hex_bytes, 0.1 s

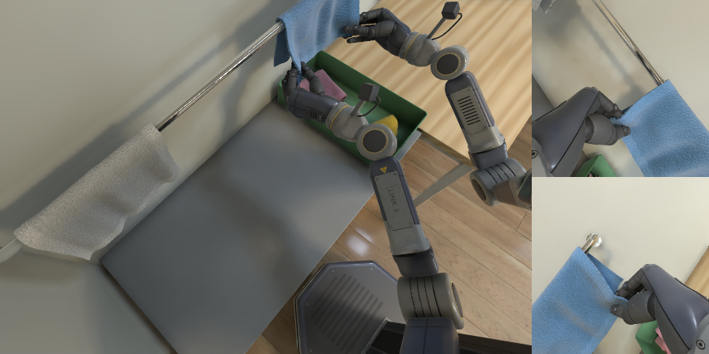R 183 486 595, -100 6 4, 5 5 100, 1, tips 15 35 126, 22 51 126, 3 51 126, -13 47 122, -28 49 110. L 57 482 463, -13 7 99, 99 -5 13, 0, tips 16 -38 126, 23 -52 126, 4 -51 127, -12 -47 122, -28 -49 110. Camera 775, -2 92 40, 100 3 0

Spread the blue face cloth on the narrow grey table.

8137C37C27FF7B383CFFF8008008008008008008008008008008008008008008008018337B67FE7B47BCFFB800800800800800800800800800800800800800800800
